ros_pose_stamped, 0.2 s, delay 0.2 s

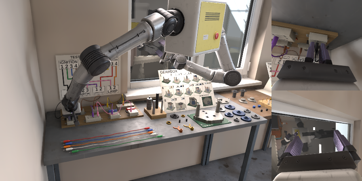R 283 -64 1185, 85 20 48, -52 39 76, 94. L 421 537 826, 49 -24 -84, 44 90 0, 17. Base. Camera -616 1082 1411, 65 -67 -35, -71 -70 3
right_pose: {position: {x: 0.2826, y: -0.0641, z: 1.1850}, orientation: {x: 0.206, y: 0.467, z: 0.515, w: 0.689}}
right_gripper: {position: 0.0940}
left_pose: {position: {x: 0.4206, y: 0.5374, z: 0.8259}, orientation: {x: 0.216, y: 0.934, z: -0.066, w: 0.277}}
left_gripper: {position: 0.0169}
base: {forward: 0.0000, left: 0.0000, turn_left: 0.000}

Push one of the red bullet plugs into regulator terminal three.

right_pose: {position: {x: 0.2826, y: -0.0634, z: 1.1849}, orientation: {x: 0.206, y: 0.466, z: 0.515, w: 0.689}}
left_pose: {position: {x: 0.3978, y: 0.5443, z: 0.8954}, orientation: {x: 0.308, y: 0.930, z: -0.062, w: 0.189}}
base: {forward: 0.0001, left: -0.0001, turn_left: 0.000}
